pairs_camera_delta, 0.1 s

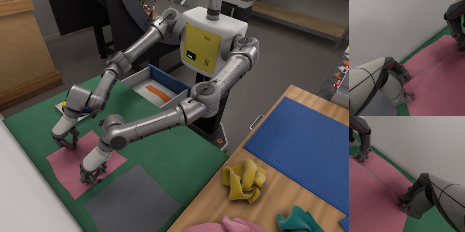R -447 128 898, -6 71 70, -64 51 -57, 0, tips 16 34 133, 25 49 134, 6 49 134, -11 46 60. L -303 226 812, -6 70 71, 69 -48 53, 39, tips 14 -23 135, 26 -78 136, 7 -78 136, -10 -44 71. Base. Camera 1593, 6 -70 -71

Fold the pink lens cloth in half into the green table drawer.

R: position x=+0 y=+1 z=+0 rotation rx=-0.1 ry=+0.0 rz=+0.0 thumb thumb_x=+0 thumb_y=+7 thumb_z=-2 index index_x=-1 index_y=-2 index_z=-1 middle middle_x=+1 middle_y=-2 middle_z=-1 ring ring_x=+0 ring_y=+0 ring_z=+0 | L: position x=+0 y=+2 z=+2 grip=+1 thumb thumb_x=+0 thumb_y=+0 thumb_z=+0 index index_x=+0 index_y=+0 index_z=+0 middle middle_x=+0 middle_y=+0 middle_z=+0 ring ring_x=+0 ring_y=+0 ring_z=+0
